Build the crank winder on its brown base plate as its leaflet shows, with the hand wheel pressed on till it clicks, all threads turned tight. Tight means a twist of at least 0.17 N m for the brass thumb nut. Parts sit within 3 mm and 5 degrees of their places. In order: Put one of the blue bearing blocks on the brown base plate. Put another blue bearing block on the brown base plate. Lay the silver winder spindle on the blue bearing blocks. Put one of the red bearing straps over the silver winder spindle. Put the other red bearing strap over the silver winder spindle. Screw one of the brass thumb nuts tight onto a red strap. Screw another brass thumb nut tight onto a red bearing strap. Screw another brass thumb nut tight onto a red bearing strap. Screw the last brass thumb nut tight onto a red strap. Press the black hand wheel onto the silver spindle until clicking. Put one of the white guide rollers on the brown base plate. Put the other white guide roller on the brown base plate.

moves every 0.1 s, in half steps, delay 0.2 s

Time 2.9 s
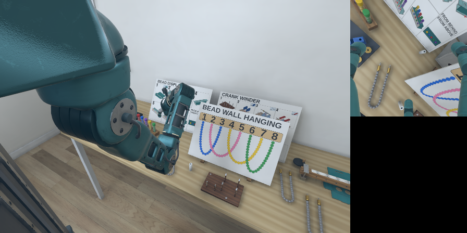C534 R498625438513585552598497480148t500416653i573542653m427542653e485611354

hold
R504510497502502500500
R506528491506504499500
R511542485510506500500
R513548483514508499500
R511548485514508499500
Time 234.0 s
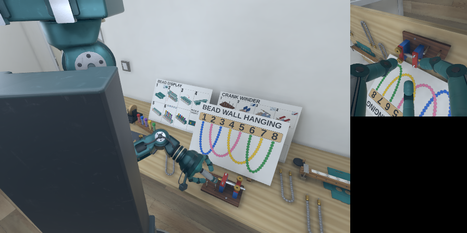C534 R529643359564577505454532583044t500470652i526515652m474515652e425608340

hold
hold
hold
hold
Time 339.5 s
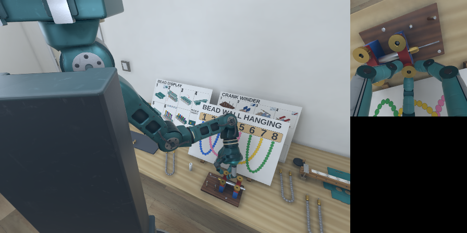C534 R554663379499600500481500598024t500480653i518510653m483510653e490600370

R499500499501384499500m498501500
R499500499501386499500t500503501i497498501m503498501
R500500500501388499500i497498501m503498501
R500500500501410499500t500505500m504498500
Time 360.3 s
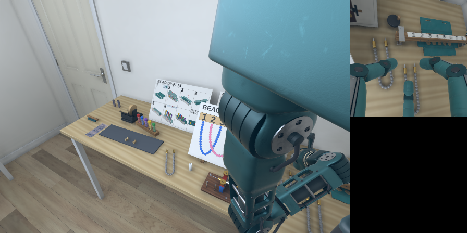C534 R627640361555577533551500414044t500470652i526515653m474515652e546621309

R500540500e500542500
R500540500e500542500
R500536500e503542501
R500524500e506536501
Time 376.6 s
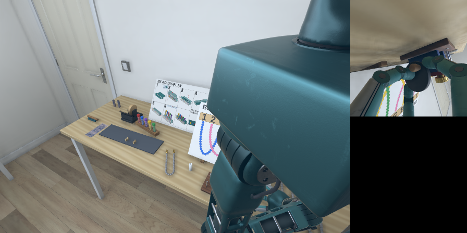C534 R578673359452552571422437494033t500503646i530517652m468518652e527638304

R497500502500500500500
hold
Rt500503499i480488492
hold
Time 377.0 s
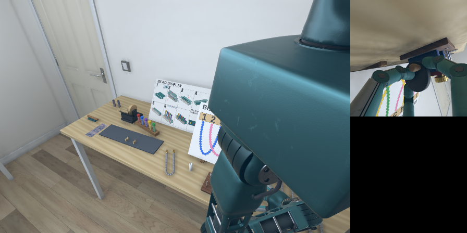C534 R578672358452552571423437494033t500503646i530517652m468518652e527638304

hold
hold
hold
hold
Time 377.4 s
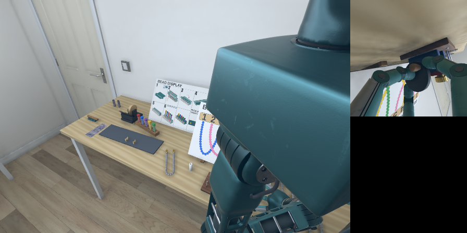C534 R578673359452552571422437494033t500503646i530517652m468518652e527638304

hold
hold
hold
R496502500
hold
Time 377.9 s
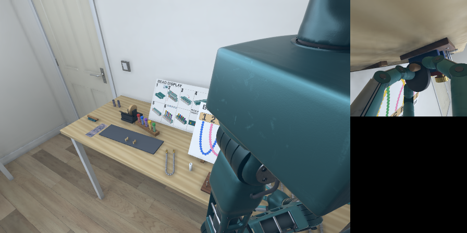C534 R578673359452552571422437494033t500503646i530517652m468518652e527638304

R498500501
R500496500
R498498501
R501500502
Rt500503498
R499500503m521488492
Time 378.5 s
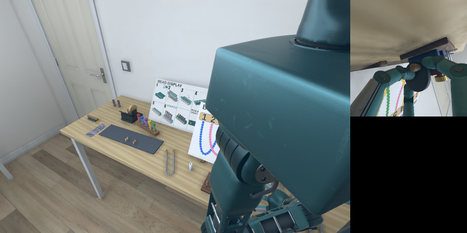C534 R578672359452552571422437494033t500503646i530517652m468518652e527638304

R498500504i479489492
R495500503i479489492
R493500504i479489492m521489492
R492500503i479489492m521489492
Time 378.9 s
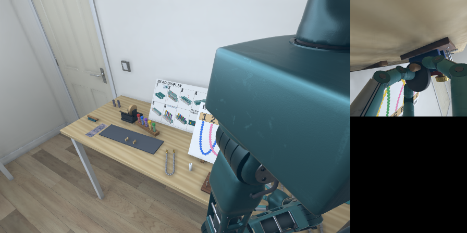C534 R578672359452552571422437494033t500503646i530517652m468518652e527638304

R494500502i479489492m521489492
R496502500i479489492m521489492
R497504502i479489492m521489492
R498504501
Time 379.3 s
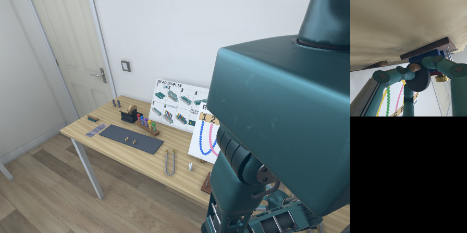C534 R578672359453552571422437494033t500503646i530517652m468518652e527638304

R499504498i479489492m521489492
R498502497i479489492m521489492
R496498500i479489492m522489492
R496498505i479489492m522489492
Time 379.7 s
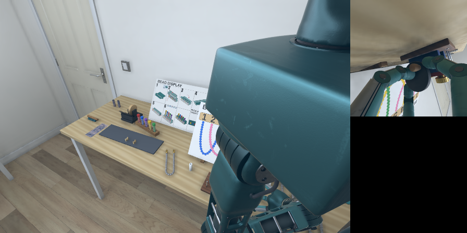C534 R578673359452552571423437494033t500503646i530517652m468518652e527638304

R496500505i479489492m521489492
R496500505i479489492m521489493
R495498503i479489492m522489493
R495498503i479489492m522489492
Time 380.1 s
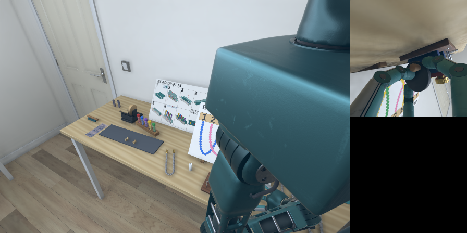C534 R577673359452552571422437494033t500503646i530517652m468518652e526638304

R493500504i479489492m522489492
R493500504498500501500i479489492m522489492
R490498504i479489492m522489492
R490500504499500498500i479489492m522489492
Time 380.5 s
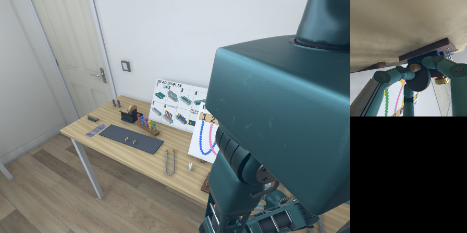C534 R576673360453552571422437494033t500503646i530517652m468518652e526638304

R490500504i479489492m522489492
R490500504i479490492m522489492
Ri479490492m522489492
R490502504500500500500i479490492m522489492
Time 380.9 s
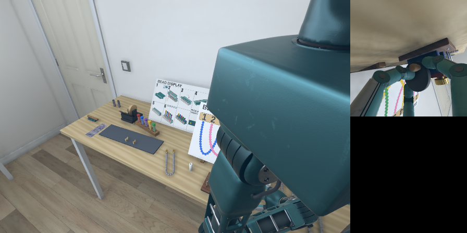C534 R576673360453554570422438495033t500503646i530517652m468518652e525637303

Ri479490492m522489492
R498500501i479490492m522489492
Ri479490492m522489492
Ri479490492m522489492
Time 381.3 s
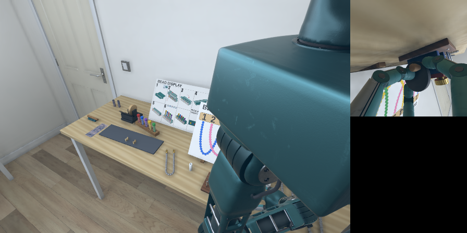C534 R576673360454554570421438495033t500503646i530517652m468518652e525637303

Ri479490492m522489492
Ri479490492m522489492
R500500500i479490492m522489492
R505500497i479490492m522489492
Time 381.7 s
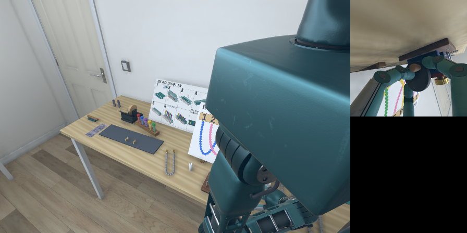C534 R576673360453554570422438495033t500503646i530517652m468518652e525638303

R510500494501500502500i479490492m522489492
R515498490i479490492m522489492
R516498492i479490492m522490492
R516500492501500502500i478490492m522490492
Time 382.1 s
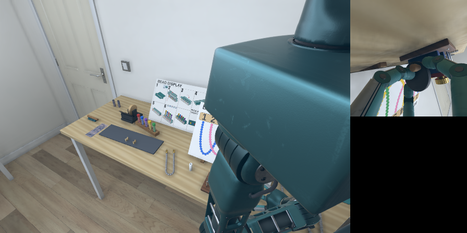C534 R578673359453553571422438495033t500503646i530517652m468518652e526638304

R512500493i478490492m522490492
Ri478490492m522490492
R502500499i478490492m522490492
Ri478490492m522490492
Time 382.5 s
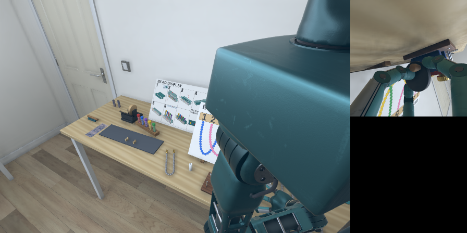C534 R580673357452552571423437494033t500503646i530517652m468518652e529638305

Ri478490492m522490492
R499500498i478490492m522490492
R495500496500498500500i478490492m522490492
R491500496i478490492m523490492
R491500501i478490492m523490492
R490500504i478490492m523490492
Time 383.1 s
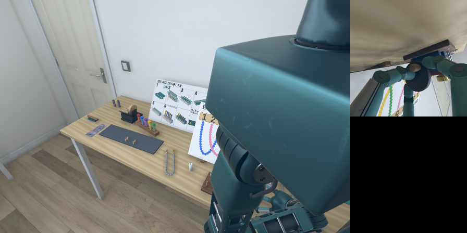C534 R580673357452552571422437494033t500503646i530517652m468518652e529638305

R492500505i478490492m523490492
R493500504i478490492m523490492
R495500503i478490492m523490492
R495498503i478491492m523490492
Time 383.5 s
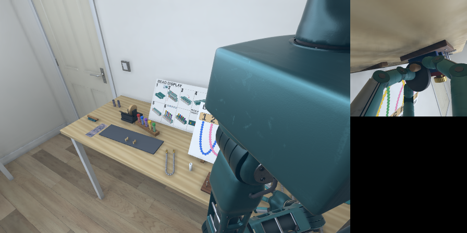C534 R578673357452552570423437494033t500503646i530517652m468518652e528638304

R493498504i478491492m523490492
R493500504i478491492m523490492
R490500504i478491492m523490492
R489500505i478491492m523490492
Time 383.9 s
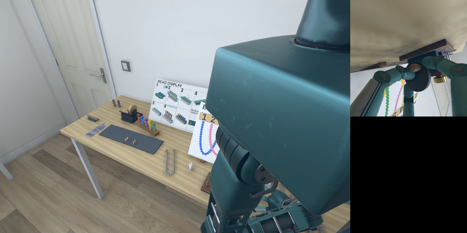C534 R578673358452552570422437494033t500503646i530517652m468518652e527638304

R487500506i478491492m523490492
R485502507i478491492m523491492
R498500501i478491492m523491492
Ri478491492m523491492
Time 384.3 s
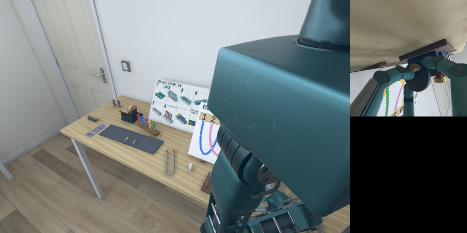C534 R577673358452553570422437494033t500502646i530517652m468518652e526638304

R497500502i478491492m523490492
Ri478491492m523491492
Ri478491492m523491492
Ri478491492m523491492
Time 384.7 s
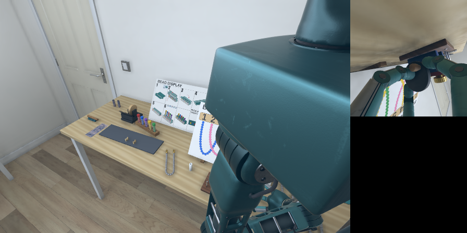C534 R578673358452552570422437494033t500503646i530517652m468518652e527638304

Ri478491492m523491492
R492502503i478491492m523491492
Ri478491492m523491492
R495500503i478491492m523491492
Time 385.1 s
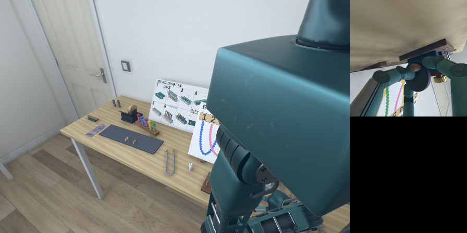C534 R578673358452552570422437494033t500503646i530517652m468518652e527638304

R496500500i478491492m523491492
R496502500i478491492m523491492
R496502500i478491492m523491492
R499498498i478491492m523491492
